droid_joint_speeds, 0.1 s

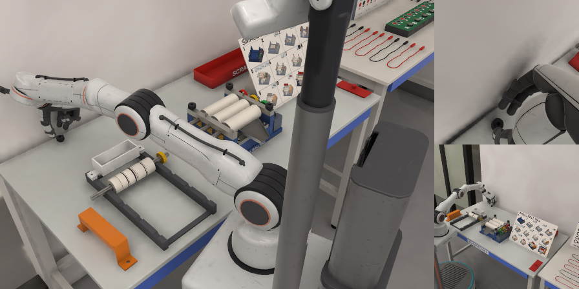R joints 0 67 36 -60 77 73, 900 -115 856, 16 3 -99, 20 -98 0, 36, tips 21 38 176, 34 95 178, 9 95 178, -14 57 94, -30 55 85. Torso joints 470. Base. Camera -194 654 1762, 40 -67 -63, -86 -51 0

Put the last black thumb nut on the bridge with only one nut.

[0.00, 0.11, -0.01, 0.00, -0.08, 0.14, 0.74, 0.000, 0.000, 0.000, 0.002, -0.016, 0.000, 0.000, -0.015, 0.000, 0.000, 0.000, 0.000, 0.000, 0.000, 0.000, 0.000, 0.000, 0.000, 0.00]
